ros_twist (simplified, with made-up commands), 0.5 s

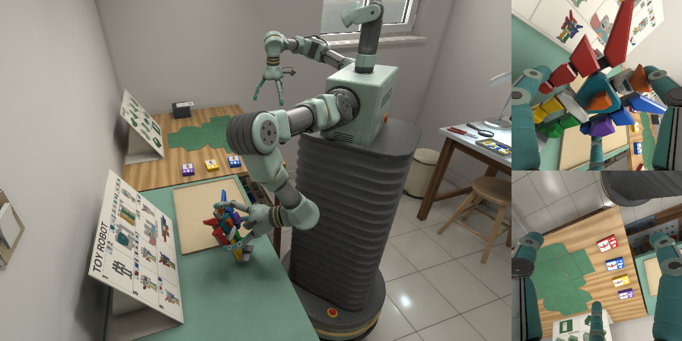R 441 -101 310, 0 0 -100, 0 100 0, 142, tips 0 -82 147, 71 41 147, -71 41 147. L 207 551 140, 88 28 -39, 37 12 92, 128, tips 0 71 147, 62 -37 147, -62 -36 147. Base. Camera -230 1049 748, 47 -70 -54, -83 -55 -1

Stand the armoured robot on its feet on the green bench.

right_twist: {linear: {x: 0.000, y: 0.000, z: 0.000}, angular: {x: 0.00, y: 0.00, z: 0.00}}
right_gripper: {position: 0.142}
right_thumb: {thumb_x: 0.000, thumb_y: 0.000, thumb_z: 0.000}
right_index: {index_x: 0.000, index_y: 0.000, index_z: 0.000}
right_middle: {middle_x: 0.000, middle_y: 0.000, middle_z: 0.000}
left_twist: {linear: {x: -0.039, y: 0.001, z: -0.005}, angular: {x: 0.08, y: -0.46, z: -0.32}}
left_gripper: {position: 0.113}
left_thumb: {thumb_x: 0.000, thumb_y: 0.000, thumb_z: 0.000}
left_index: {index_x: 0.000, index_y: 0.000, index_z: 0.000}
left_middle: {middle_x: 0.000, middle_y: 0.000, middle_z: 0.000}
cmd_vel: {linear: {x: 0.000, y: 0.000}, angular: {z: 0.000}}
